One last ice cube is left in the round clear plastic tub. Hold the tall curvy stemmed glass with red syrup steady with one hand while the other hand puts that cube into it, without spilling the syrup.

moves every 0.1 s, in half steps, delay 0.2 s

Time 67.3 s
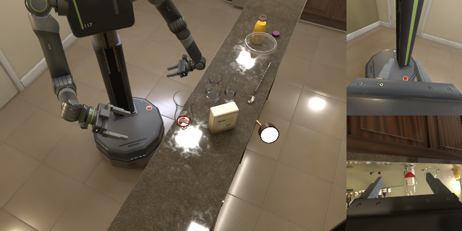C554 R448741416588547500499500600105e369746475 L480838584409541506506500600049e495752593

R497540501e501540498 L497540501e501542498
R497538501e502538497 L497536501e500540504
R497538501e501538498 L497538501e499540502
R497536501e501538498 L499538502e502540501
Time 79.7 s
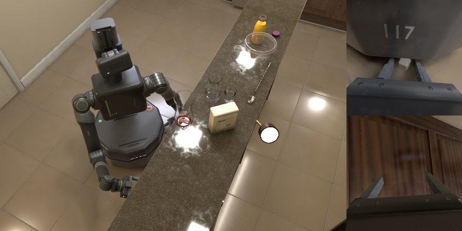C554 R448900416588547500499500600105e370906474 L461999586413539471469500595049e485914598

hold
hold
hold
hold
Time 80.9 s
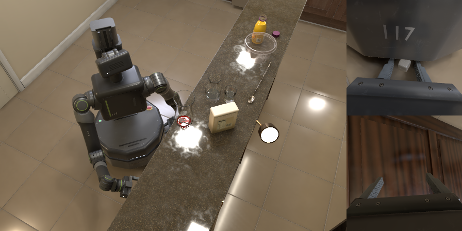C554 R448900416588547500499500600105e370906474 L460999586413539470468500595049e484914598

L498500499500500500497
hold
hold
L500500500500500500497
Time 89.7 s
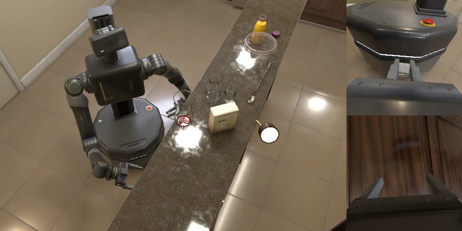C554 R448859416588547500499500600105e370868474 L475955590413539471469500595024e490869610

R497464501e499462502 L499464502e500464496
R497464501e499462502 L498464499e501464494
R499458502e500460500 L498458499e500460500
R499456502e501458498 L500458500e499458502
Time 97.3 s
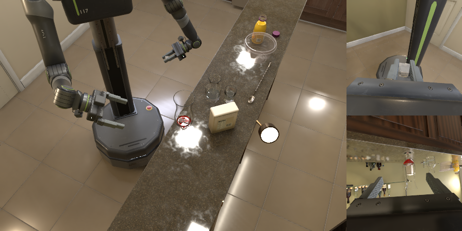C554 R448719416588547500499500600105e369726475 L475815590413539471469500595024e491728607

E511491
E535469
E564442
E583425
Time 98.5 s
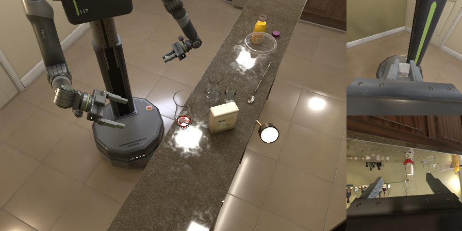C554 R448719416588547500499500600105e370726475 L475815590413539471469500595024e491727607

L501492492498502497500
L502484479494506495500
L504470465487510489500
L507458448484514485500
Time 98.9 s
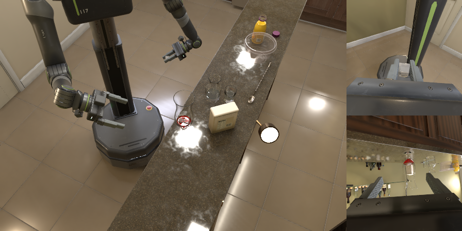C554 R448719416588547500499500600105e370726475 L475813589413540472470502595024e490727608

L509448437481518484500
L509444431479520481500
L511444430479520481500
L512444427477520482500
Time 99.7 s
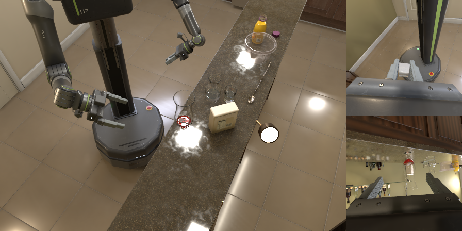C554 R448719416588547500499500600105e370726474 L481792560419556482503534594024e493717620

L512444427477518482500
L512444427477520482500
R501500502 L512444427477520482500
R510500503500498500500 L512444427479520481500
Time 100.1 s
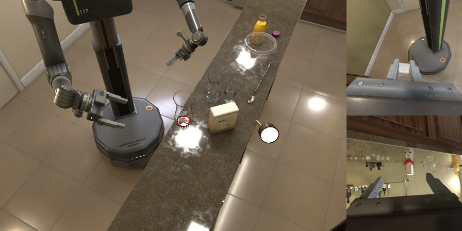C554 R448719416588547500499500600105e370726475 L484779544425565484522548585024e500716617

R522502504500496500500 L512444427479520481500
R534504505500496500500 L512442427477520482500
R546506506500494500500 L512442427477520482500
R557506508500492500500 L513444426477520482500
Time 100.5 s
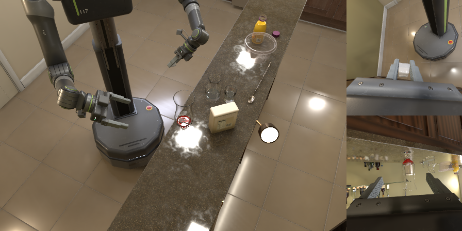C554 R452720417588547502497500600105e372725474 L487767527433572483543556571024e508717609

R562506507499492498500 L513444426479520481500
R565508507499494498500 L512442427478520479500
R565510507500494500500 L510442426476520480500
R565508507500492500500 L510442426477520482500
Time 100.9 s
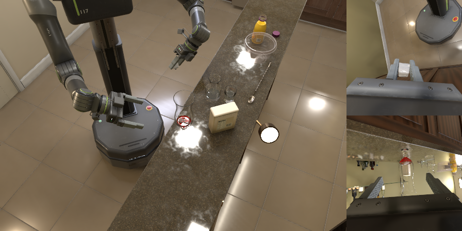C554 R466722418588547507492500600105e382721474 L491754510441579481561559553024e516719596

R562508507500492500500 L510442426479520481500
R557508508500492500500 L512442425479520481500
R547506508500494500500 L512442425479520481500
R536502506500496500500 L510440426479520481500
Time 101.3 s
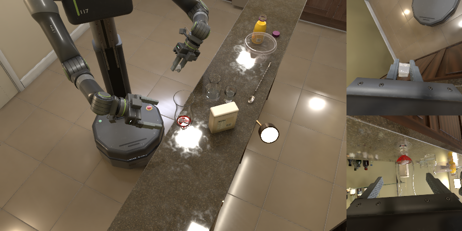C554 R482725419587547514485500599105e394713471 L494740491451583475578555529024e522722573

R524500505 L510440426477520482500
R512498503 L510440426476522480500
R502500503 L512440427478520479500
R498498504500498500500 L510440426479520481500
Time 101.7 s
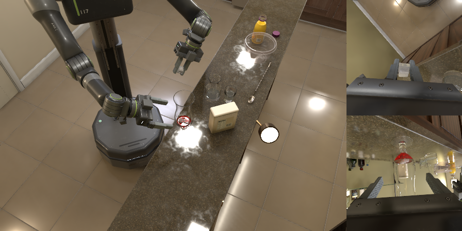C554 R489726420587547515483500598105e397710470 L497728476458585468588547510024e524721558

L512440425479520481500
L511440423476520480500
L510440426476520480500
L510438426479520481500
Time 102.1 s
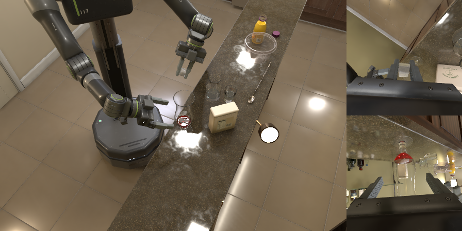C554 R489726420587547516482500598105e398709470 L501715459465585460594533488024e523717538

L510438426479520481500
L509440427477520482500
L509444431479518481500
L508448440480514482500
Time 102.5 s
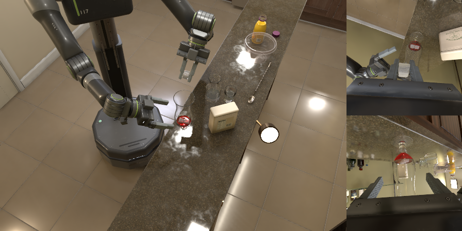C554 R489726420587547516482500598105e398709470 L504702442470582452594516469024e522710522

L504462458486510488500
L501476474493506493500
L499486488495504496500
hold
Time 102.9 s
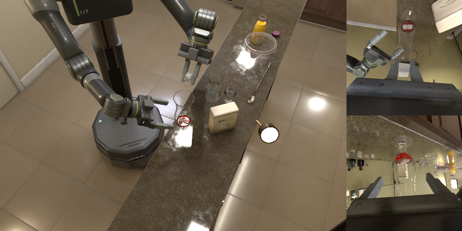C554 R489726420587547516482500598105e398709470 L506693430473579445591502458024e520703511

hold
hold
hold
hold
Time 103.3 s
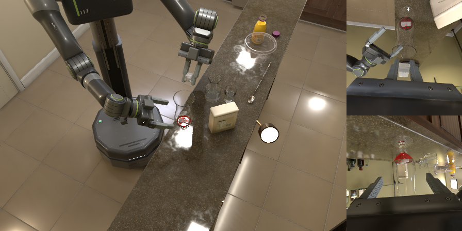C554 R489726420587547516482500598105e398709470 L506692429473579444590500457024e519702510

L495498504
L494498505
hold
hold
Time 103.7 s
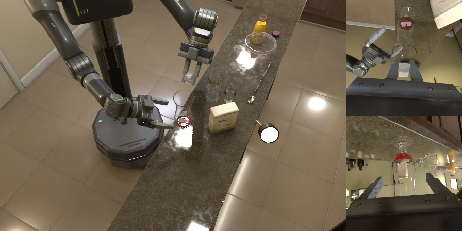C554 R489726420587547516482500598105e398709470 L506692429473579444590500457024e519702510

hold
R505502504
R517510507
R533516511
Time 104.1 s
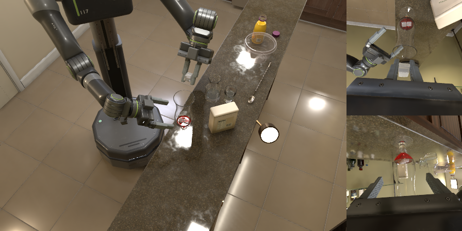C554 R490726420587547516482500598105e398709470 L505692429473579444590500457024e519702510

R543522511
R545524512
R543522511497502500500
R533516511
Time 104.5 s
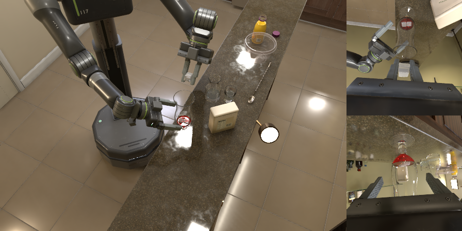C554 R500731422587547516482500598105e404703469 L506692429473579444590500457024e519702510

R519510509
R507504507
R498498504500500500500
hold
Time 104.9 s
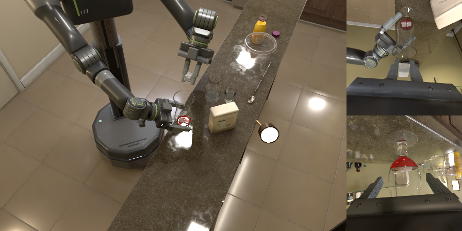C554 R506735422587547515482501598105e407698468 L506692429473579444590500457024e519702510

R492494506500500500497
hold
hold
hold
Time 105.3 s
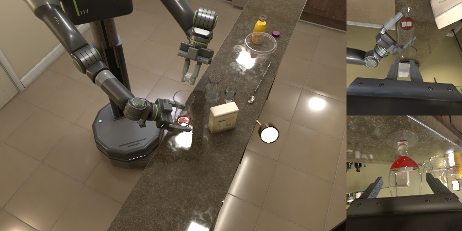C554 R506735422587547515482501598105e408697468 L505692429473579444590500457024e519702510

hold
R495496506500500500497
hold
R495496506500500500497
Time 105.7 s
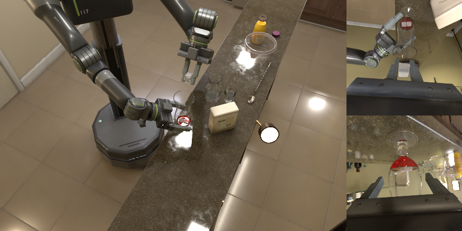C554 R506735422587547515482500598099e408697468 L505692429473579444590500457024e519702510

hold
R494496505500500500497
hold
R492494506499500498497
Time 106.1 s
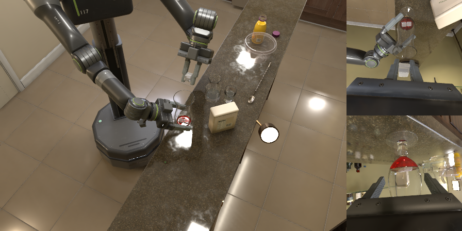C554 R506735423587547515482500598093e408696468 L505692429473579444590500457024e519702510

hold
R495496506500500500497
hold
R495496506500500500497
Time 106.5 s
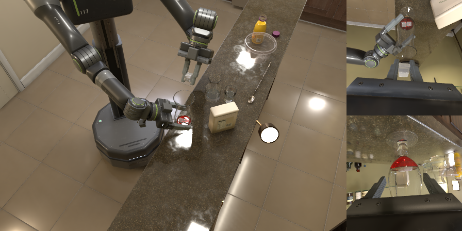C554 R506735422587547515482501598087e408697468 L505692429473579444590500457024e519702510

hold
R492496506500500500497
hold
R494496505500500500497
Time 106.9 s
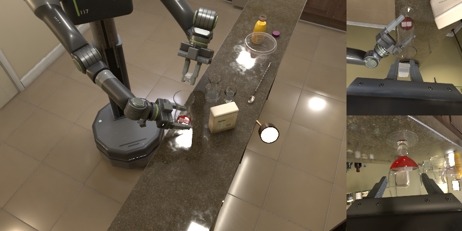C554 R506735422587547515482500598081e408697468 L505692429473579444590500457024e519702510

hold
R495496506500500500497
hold
R495496506499500498497
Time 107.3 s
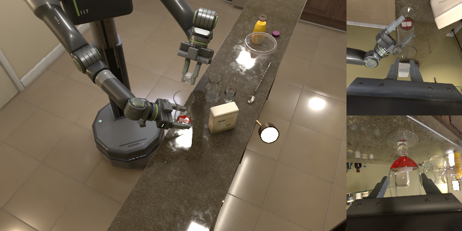C554 R506735422587547515482500598075e408696468 L505692429473579444590500457024e519702510

hold
R492496506500500500497
hold
hold
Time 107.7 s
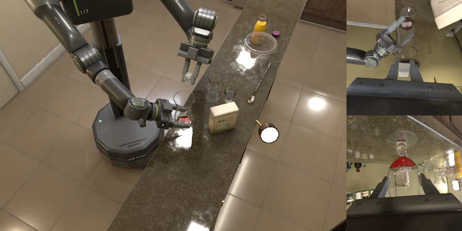C554 R506735422587547515482501598073e408697468 L505692429473579444590500457024e519702510

hold
hold
hold
L493504497
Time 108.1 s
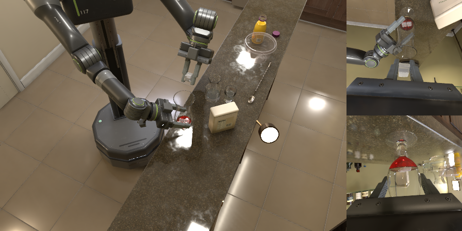C554 R506735422587547515482500598073e408697468 L506692429473579444590500457024e519702510

L490514490
L487528482500498500500
L486536478
L488532479
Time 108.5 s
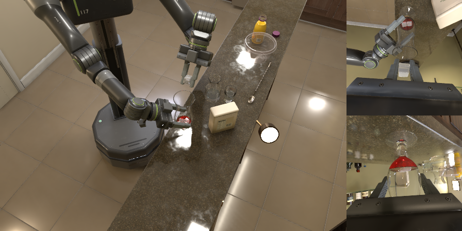C554 R506735422587547515482500598073e408697468 L505694427473579444590500457024e518703509

L488526484
L490520490
L491518491
L491516491
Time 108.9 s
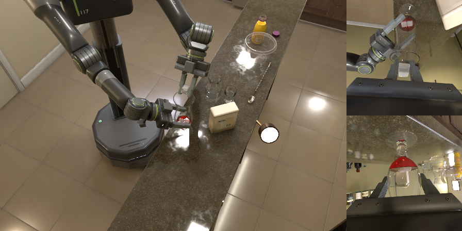C554 R506735422587547515482500598073e408697468 L503702422474579444591500458024e512707508

L493516493
L493516493
L494512495500500500505
L494506499
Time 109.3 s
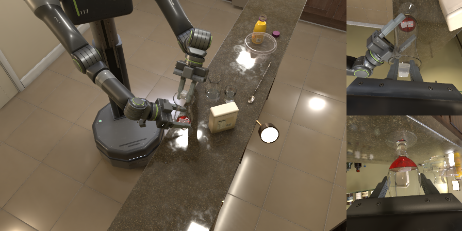C554 R506735422587547515482500598073e408697468 L501707420474579444591500458024e509710507

hold
hold
hold
hold
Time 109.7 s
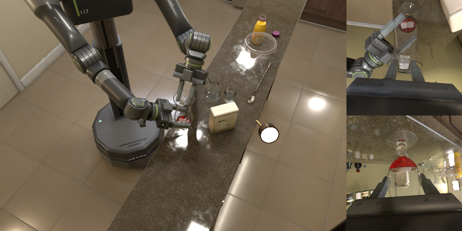C554 R506735422587547515482500598073e408697468 L501708419474579444591500458029e508710507

hold
hold
hold
hold
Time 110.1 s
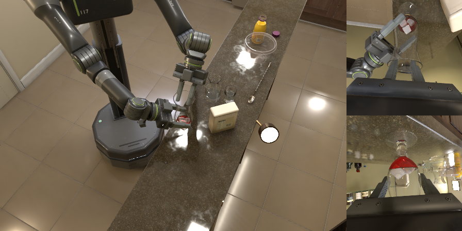C554 R506735422587547515482500598073e408697468 L501708419474579444591500458029e508710507

hold
L498492504
R494496505500500500532 L500488507
L502478513
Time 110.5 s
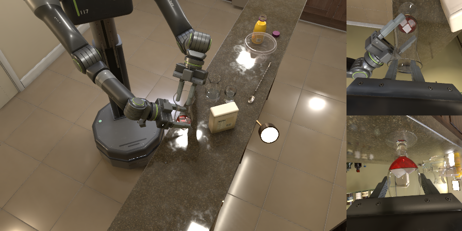C554 R506735422587547515482500598073e408697468 L501707420474579444591500458029e508710507

L506470518
L506464523
L509460526
L509456526
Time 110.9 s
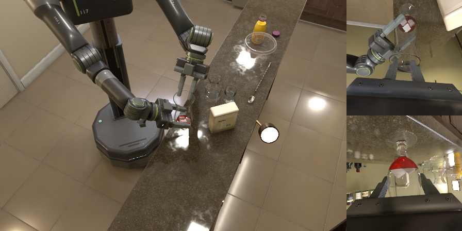C554 R506735422587547515482500598077e408697468 L503702422474579444591500458029e511708508

L507458527500498500515
L504474526496494501500
L500496524491488501534
L496518518487484502500
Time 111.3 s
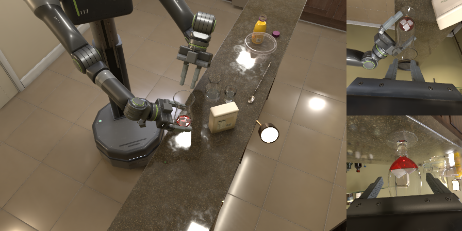C554 R506735422587547515482500598105e408696468 L505694428474578443591500459029e517704509

R492494506 L493534510484484502540
R485490503 L490542507485484503531
R472486503 L490542507487482502535
R453476500 L490542507487482502500
